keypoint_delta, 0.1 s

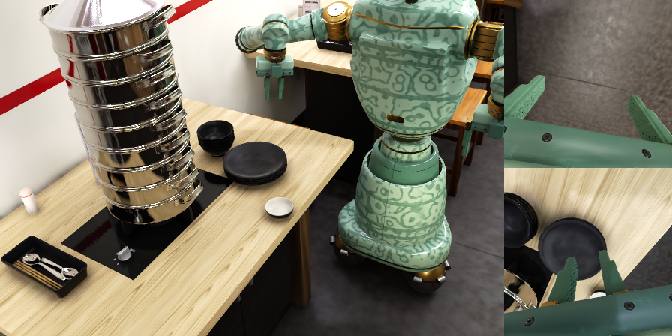R 3 763 1429, -9 99 -6, 99 10 11, 30. L 502 724 971, 0 100 0, 84 0 -54, 110. Camera 993, -5 59 81, 100 8 0

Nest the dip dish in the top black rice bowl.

R506517463498498483494501499 L500500500500500500500500500
